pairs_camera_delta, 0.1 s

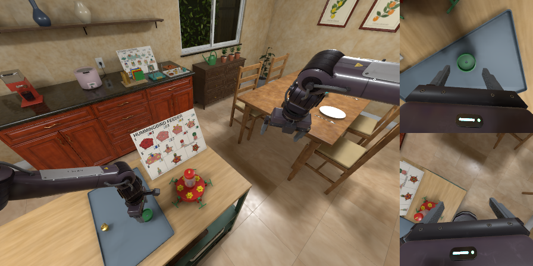R 305 6 581, 9 53 84, 95 22 -24, 110. L -262 359 699, 0 75 66, 8 66 -75, 78. Base. Camera 804, 0 -75 -66

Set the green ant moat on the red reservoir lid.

R: position x=+0 y=+0 z=+0 | L: position x=+1 y=+0 z=+1
